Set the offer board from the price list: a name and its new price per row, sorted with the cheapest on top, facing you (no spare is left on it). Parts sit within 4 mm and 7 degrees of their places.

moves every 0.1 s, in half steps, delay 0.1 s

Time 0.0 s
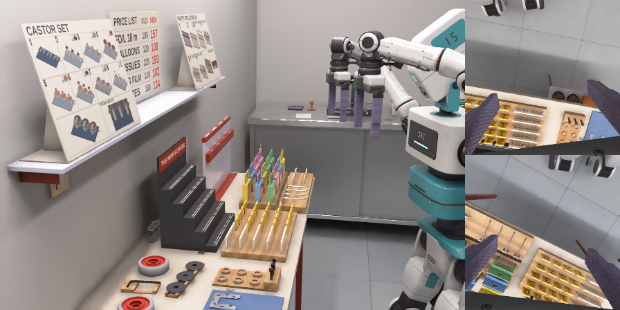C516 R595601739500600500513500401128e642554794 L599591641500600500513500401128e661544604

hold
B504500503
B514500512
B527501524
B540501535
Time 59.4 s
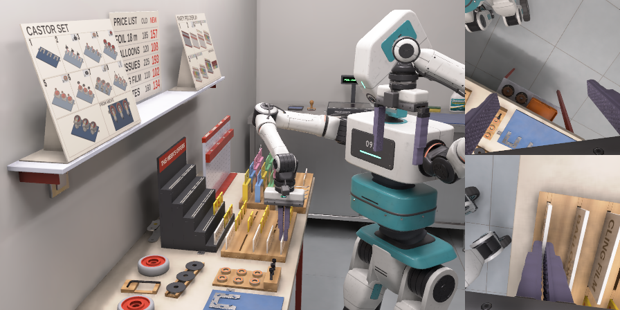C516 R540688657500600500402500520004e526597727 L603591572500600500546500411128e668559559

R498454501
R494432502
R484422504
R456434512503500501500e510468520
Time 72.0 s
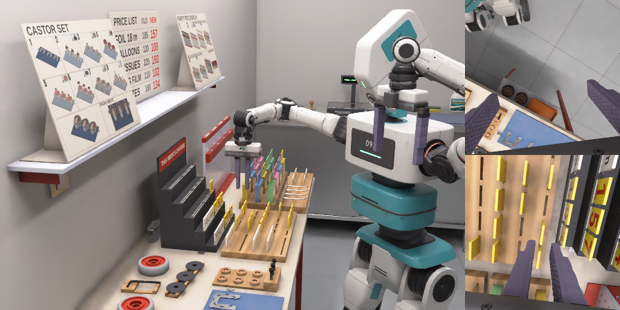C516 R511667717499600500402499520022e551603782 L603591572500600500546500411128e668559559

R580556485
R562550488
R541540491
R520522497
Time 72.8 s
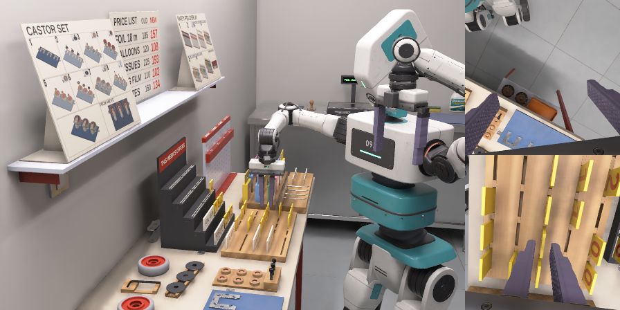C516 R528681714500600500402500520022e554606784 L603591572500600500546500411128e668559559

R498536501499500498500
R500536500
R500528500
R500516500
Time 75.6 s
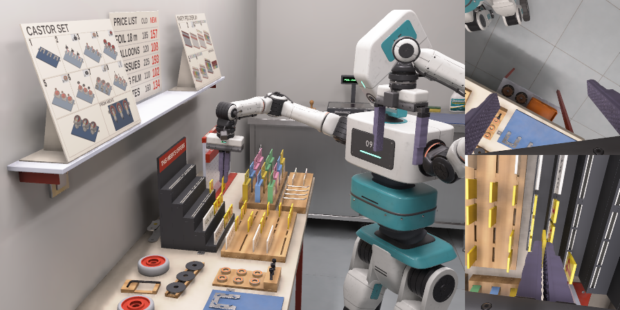C516 R483654710495600507402493520004e537592761 L603591572500600500546500411128e668559559

R438522517
R463526516
R484518508
R497508503501500502500
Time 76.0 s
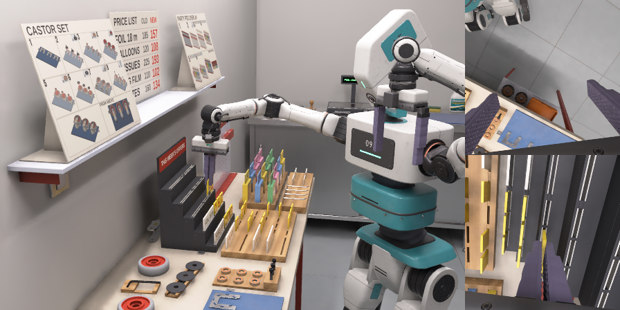C516 R474658713494600507402492520004e535593758 L603591572500600500546500411128e668559559

R500502500
hold
R500502500
R501508502
R503514501
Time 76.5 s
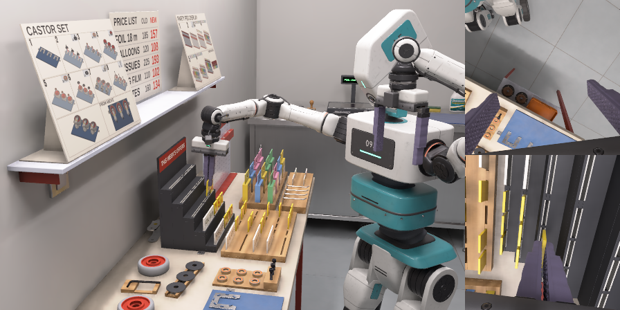C516 R474659713493600507402492520004e535594758 L603591572500600500546500411128e668559559

R504512494
R508508488
R504506492497498497500
R501508497491498493500
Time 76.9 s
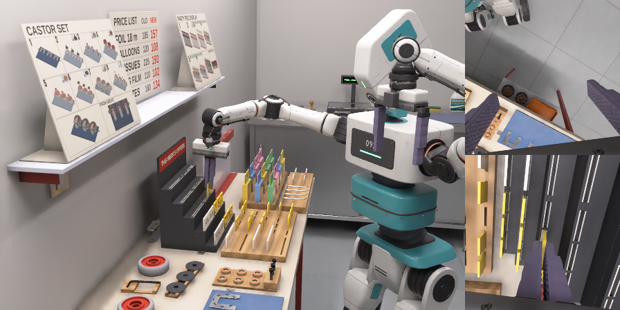C516 R474661712492599508402491520004e535594758 L603591572500600500546500411128e668559559

R497510503487500488500
R495512504489500487500
R497510503
R498506501499500498500
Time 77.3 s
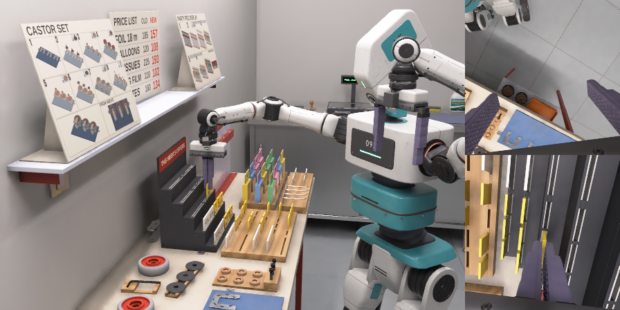C516 R473663713500600500402500520004e534596757 L603591572500600500546500411128e668559559

R500504500
hold
hold
hold
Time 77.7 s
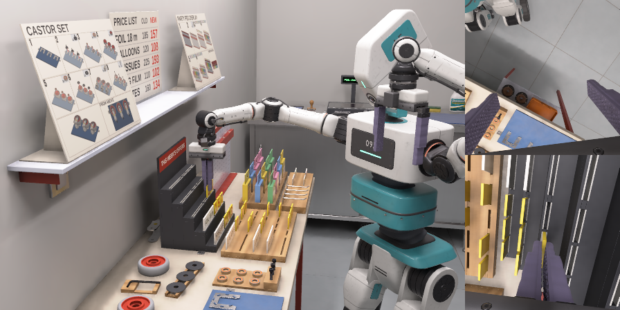C516 R473664713500600500402500520004e534596757 L603591572500600500546500411128e668559559

R501500502500500500518
hold
hold
hold
hold
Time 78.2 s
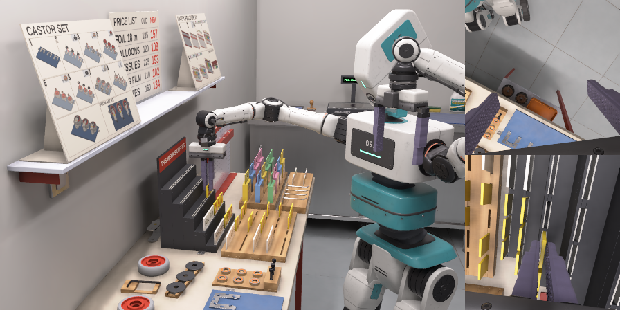C516 R473664713500600500402500520022e534596758 L603591572500600500546500411128e668559559

hold
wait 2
R497482499
R497464499
R500460500
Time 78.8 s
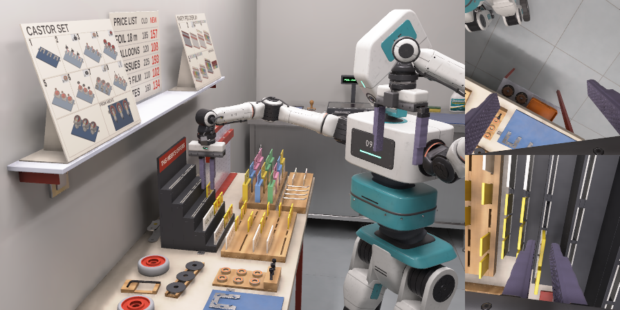C516 R473660713500600500402500520022e534595757 L603591572500600500546500411128e668559559

R504466499
R522480490
R544496481
R564512472
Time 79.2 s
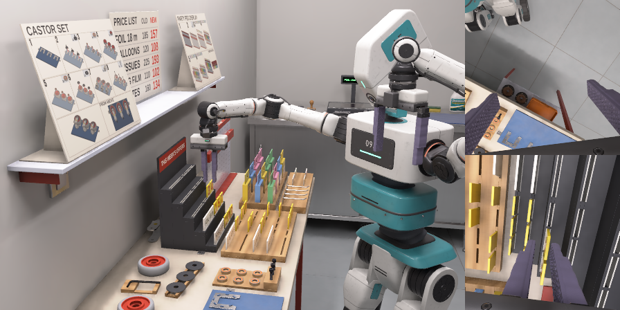C516 R478655711500600500402500520022e535594759 L603591572500600500546500411128e668559559

R576522463e514502527
R579528460e512500521
R578534458
R579538460
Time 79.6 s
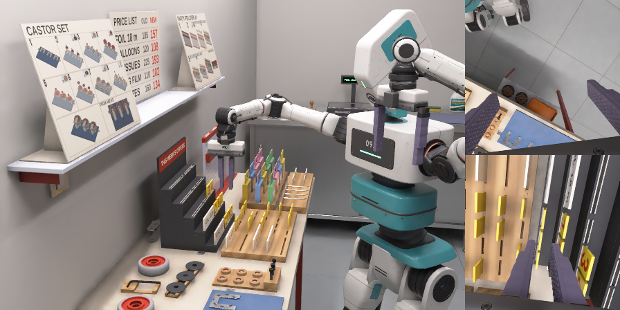C516 R495661702499600500402499520022e538594764 L603591572500600500546500411128e668559559

R577540460
R575542461
R573544462
R568548464
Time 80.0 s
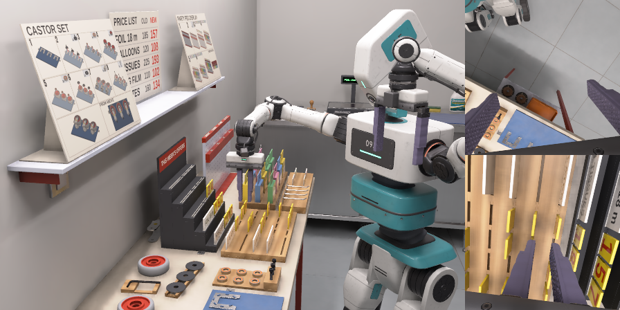C516 R512671694500600501402500520022e537597764 L603591572500600500546500411128e668559559

R558548467e490504485
R545542477
R530530484
R516518492
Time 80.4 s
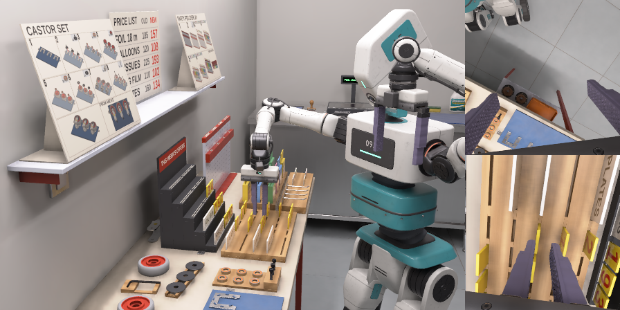C516 R522680688500600500402500520022e535598761 L603591572500600500546500411128e668559559

hold
hold
hold
R498516501
R498534501
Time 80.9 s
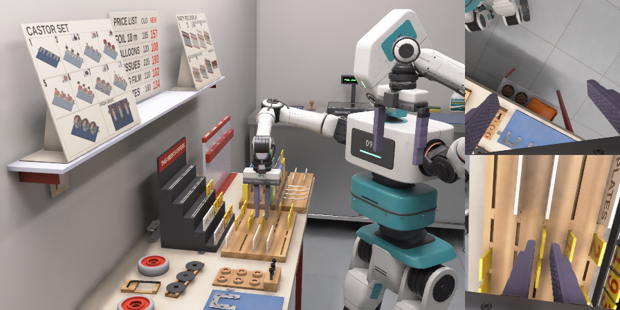C516 R523681688500600500402500520022e535599760 L603591572500600500546500411128e668559559

R500536500
R500528500
R500516500
hold
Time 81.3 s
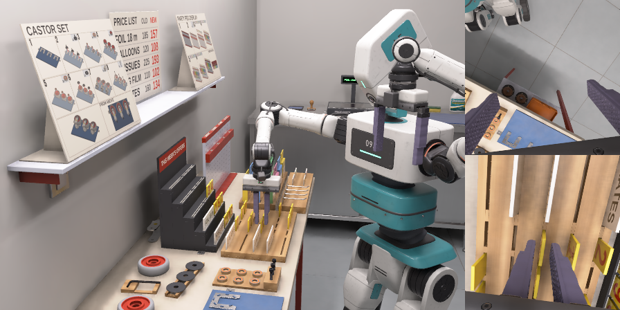C516 R523688688501600500402501520022e534601759 L603591572500600500546500411128e668559559

hold
R499500498498500501478
hold
R500500500
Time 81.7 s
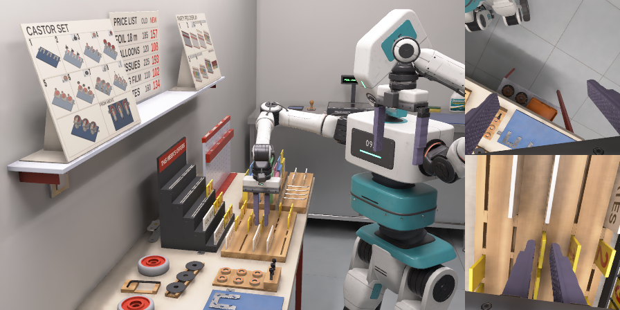C516 R522688688500600499402500520014e534601760 L603591572500600500546500411128e668559559

hold
hold
hold
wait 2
R500478500
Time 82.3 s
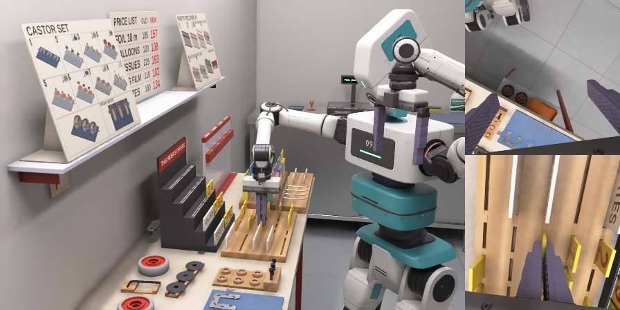C516 R523688688500600499402500520004e534601760 L603591572500600500546500411128e668559559

R498454501
R493430503503500501500
R484418504e507466502
R462422508503500501500e507468502
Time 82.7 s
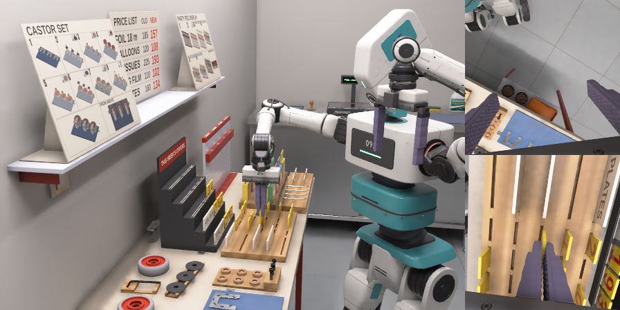C516 R521674688499600500402499520004e536596761 L603591572500600500546500411128e668559559

R439432514503500503500e503478497
R424446520504500505500e501480491
R416456521505500507500e497484486
R412462522505500507500
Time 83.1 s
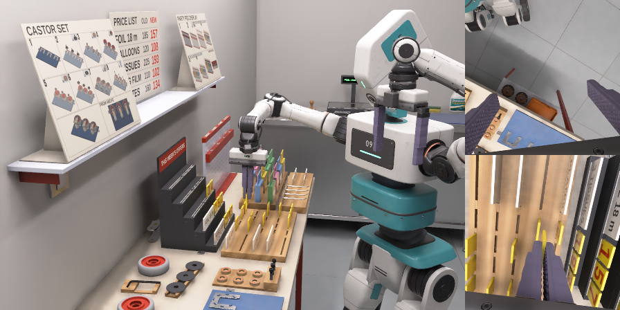C516 R505661692497600502402496520004e536592760 L603591572500600500546500411128e668559559

R410466523504500505500
R408472524504500505500
R408476524505500507500
R412490522
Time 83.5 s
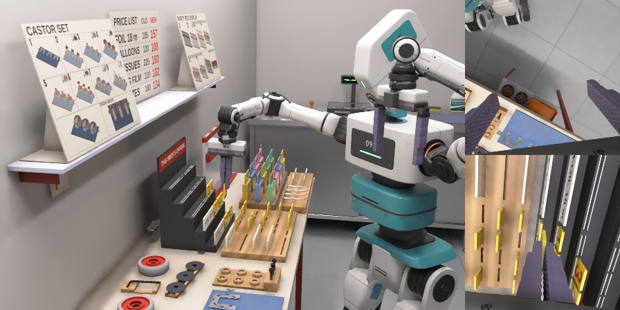C516 R485654697494600505402493520004e534591754 L603591572500600500546500411128e668559559

R419506522
R441522518
R464526513
R485518506
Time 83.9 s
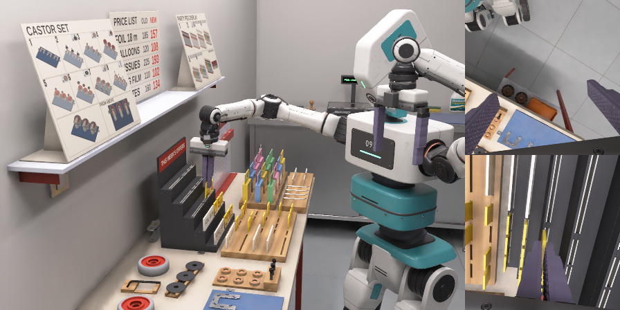C516 R472658702493600506402492520004e531593749 L603591572500600500546500411128e668559559

R496506500501500502500
R500502500
hold
hold
hold
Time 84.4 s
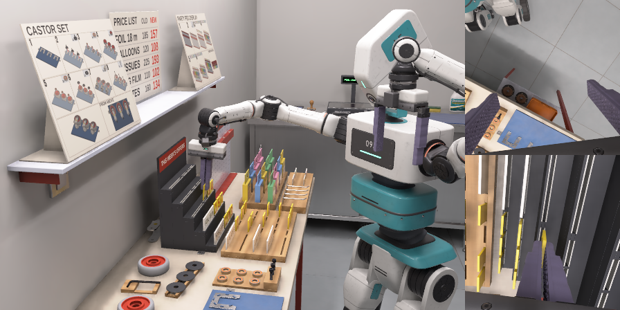C516 R471659702492600506402491520004e531593749 L603591572500600500546500411128e668559559

R502508499
R502516499
R504512494
R507504491
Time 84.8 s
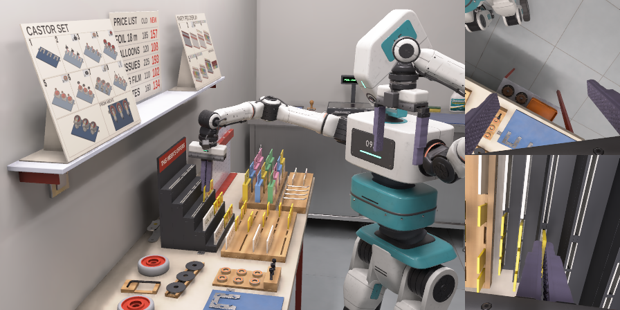C516 R472661701492600506402491520004e531594749 L603591572500600500546500411128e668559559

R505504492497500497500
R501506497490498491500
R498510501489498487500
R495512504489500487500
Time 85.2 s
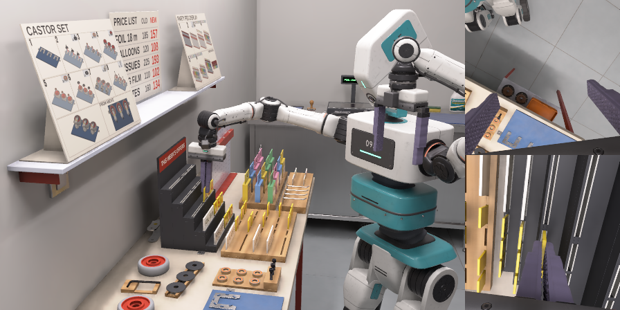C516 R471662701496600502402496520004e531595749 L603591572500600500546500411128e668559559

R497510503
R499508503
hold
R500502500
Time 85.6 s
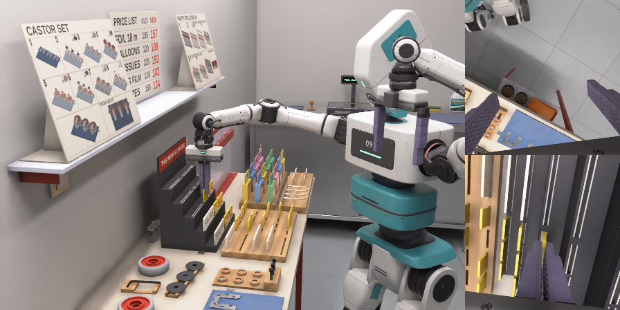C516 R471663702499600499402500520004e530596749 L603591572500600500546500411128e668559559

hold
hold
R500500500500500500518
hold
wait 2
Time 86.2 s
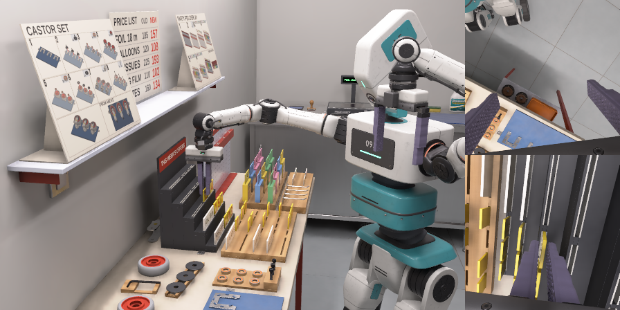C516 R471664702499600499402500520022e530596749 L603591572500600500546500411128e668559559

hold
hold
hold
hold
R500482500
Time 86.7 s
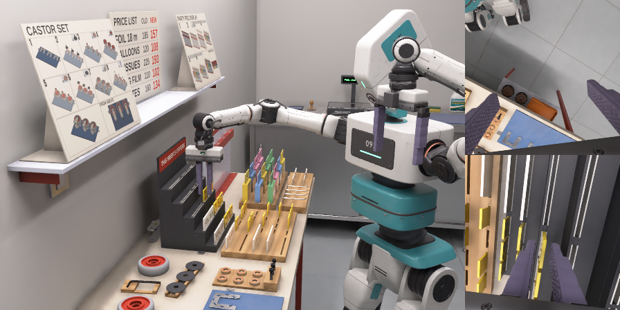C516 R471664702499600499402500520022e530596749 L603591572500600500546500411128e668559559

R498464501
R500460500
R503468497e502478493
R517482483e500484496
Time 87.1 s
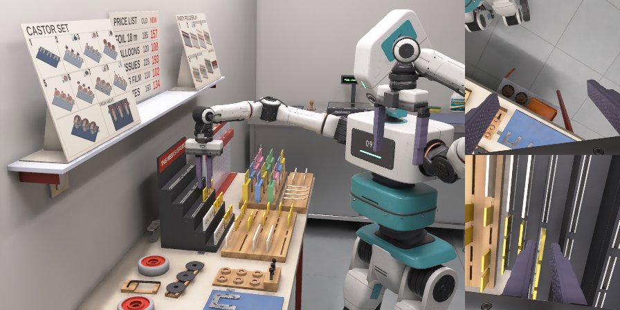C516 R471656702499600499402500520022e531593748 L603591572500600500546500411128e668559559

R532496465e499496498
R542516448e498500494
R544532436
R544540430
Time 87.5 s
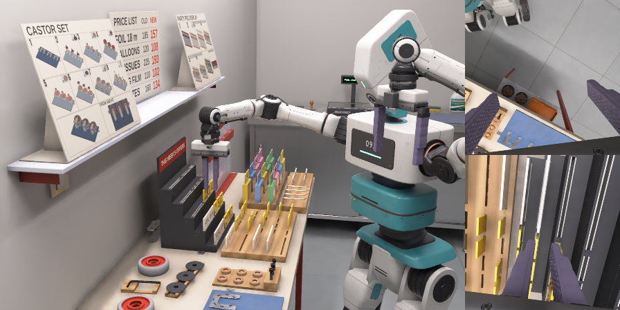C516 R481660689499600499402499520022e531592747 L603591572500600500546500411128e668559559

R544544430
R542548431499500498500
R541552433
R537554439500500500500
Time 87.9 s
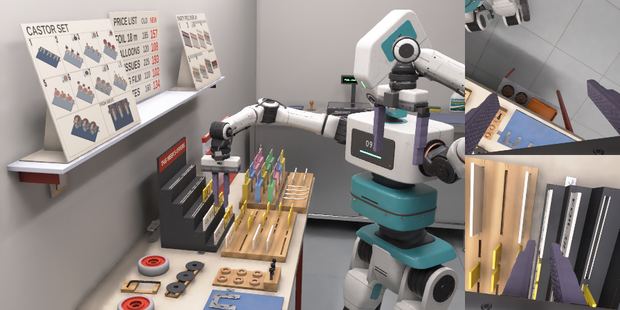C516 R489669675500600500402500520022e528595740 L603591572500600500546500411128e668559559

R532554449
R525546463
R514534475
R508518486
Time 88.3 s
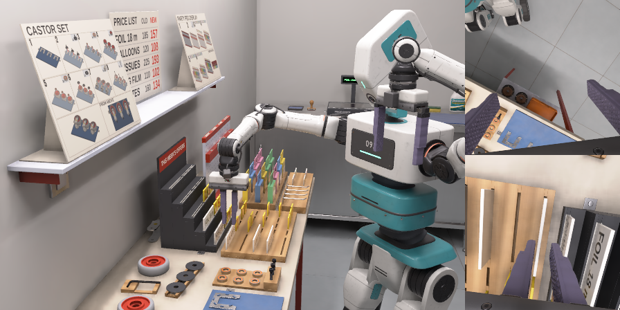C516 R494679667500600500402500520022e526599734 L603591572500600500546500411128e668559559

R502506495
hold
hold
hold
R501518502
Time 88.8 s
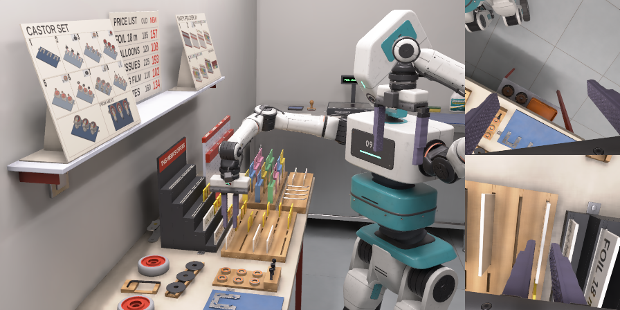C516 R495680666500600500402500520022e526600733 L603591572500600500546500411128e668559559

R501534502e497508493
R500538500502500499500
R499528498
R500516500
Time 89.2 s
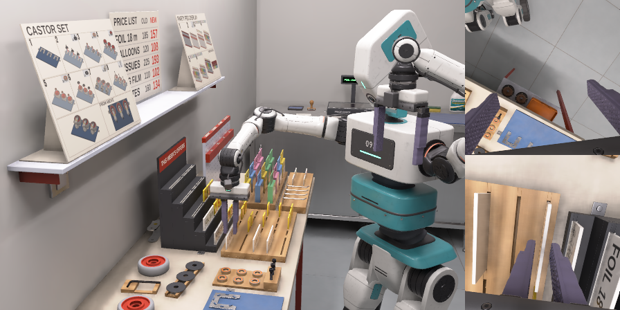C516 R495687666500600500402500520022e526602732 L603591572500600500546500411128e668559559

hold
hold
R500500500500500500478
hold
hold
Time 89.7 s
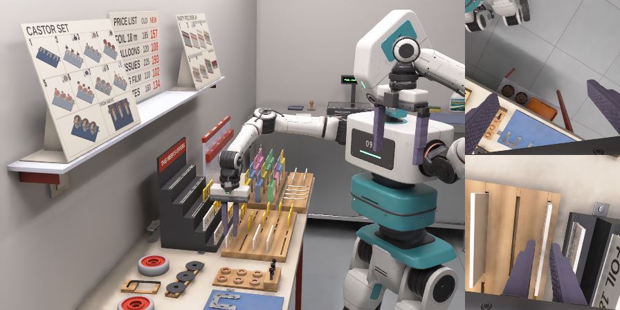C516 R495688666500600500402500520022e526602732 L603591572500600500546500411128e668559559

hold
hold
hold
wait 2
R498476501
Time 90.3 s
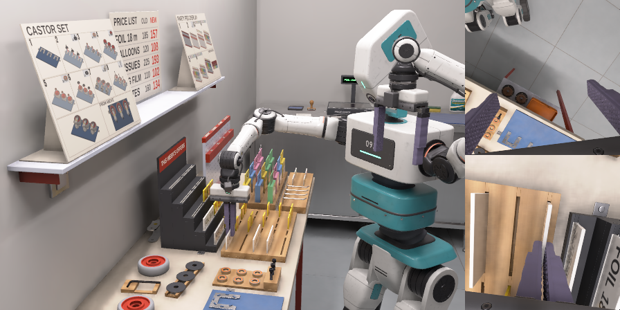C516 R495688666500600500402500520004e526602732 L603591572500600500546500411128e668559559

R498450501
R492426501
R484412504501500504500
R469408514504500505500
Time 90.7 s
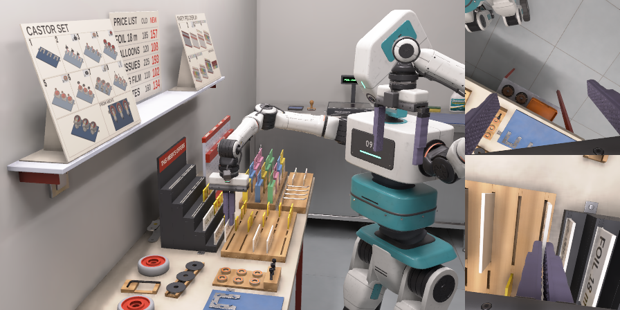C516 R493673667499600500402499520004e527596733 L603591572500600500546500411128e668559559

R457412522505500507500
R443422530505500507500
R432438534507500508500
R422466531
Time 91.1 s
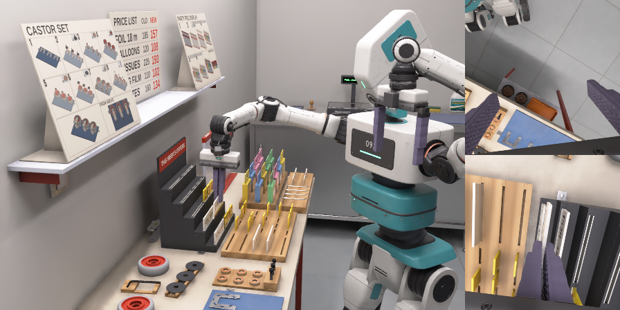C516 R481656673494600504402493520004e528590732 L603591572500600500546500411128e668559559

R418494526503500503500
R438516521
R463524514
R482518509
